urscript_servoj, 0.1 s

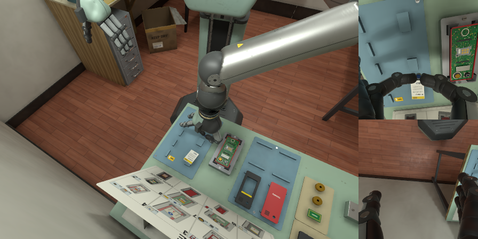R joints 145 56 -128 131 -79 28 67, 401 -290 286, 0 0 -100, 0 100 0, 126, tips 0 -75 145, 23 74 147, 0 74 147, -23 74 147. L joints 96 22 -114 99 -68 2 52, 505 97 58, 0 0 -100, 40 92 0, 4, tips 0 12 129, 23 -95 135, 0 -10 131, -23 -94 137. Torso joints 705. Base. Camera 825 151 660, -49 -23 -84, -36 93 -5
servoj([2.5279, 0.9784, -2.2338, 2.2796, -1.3871, 0.4821, 1.1747]) # right
rq_move(0) # right
set_thumb([0.000, -0.075, 0.145]) # right
set_index([0.023, 0.074, 0.147]) # right
set_middle([0.000, 0.074, 0.147]) # right
set_ring([-0.023, 0.074, 0.147]) # right
servoj([1.6669, 0.3892, -1.9850, 1.7234, -1.1804, 0.0316, 0.9143]) # left
rq_move(247) # left
set_thumb([0.000, 0.012, 0.129]) # left
set_index([0.023, -0.095, 0.135]) # left
set_middle([0.000, -0.010, 0.131]) # left
set_ring([-0.023, -0.094, 0.137]) # left
set_torso([0.705])
set_base([0.000, 0.000, 0.0000])

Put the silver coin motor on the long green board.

servoj([2.5261, 0.9778, -2.2347, 2.2798, -1.3859, 0.4790, 1.1751]) # right
servoj([1.6622, 0.5282, -1.9866, 1.8304, -1.1934, -0.0126, 1.0027]) # left
rq_move(255) # left
set_thumb([0.000, 0.010, 0.128]) # left
set_index([0.023, -0.096, 0.134]) # left
set_middle([0.000, -0.008, 0.130]) # left
set_ring([-0.023, -0.098, 0.132]) # left
set_torso([0.706])
set_base([0.000, 0.000, 0.0001])
